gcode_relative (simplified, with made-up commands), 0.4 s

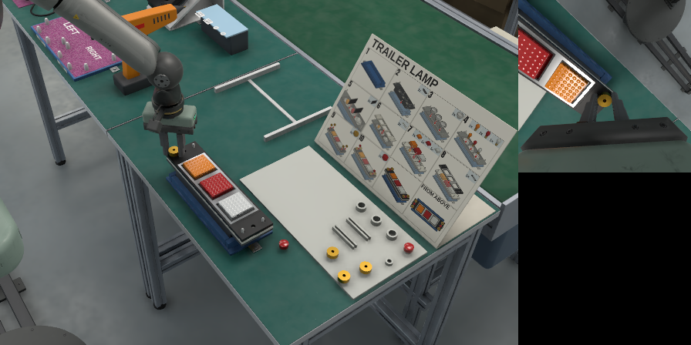R 519 -32 80, 0 0 -100, -72 69 0, 25. Base. Camera 39 -1030 1089, 42 58 -70, 81 -58 1

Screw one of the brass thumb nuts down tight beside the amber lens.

G91 G1 X0.1 Y0.3 Z-0.4 A0.1 B0.0 C-6.1 S39.8
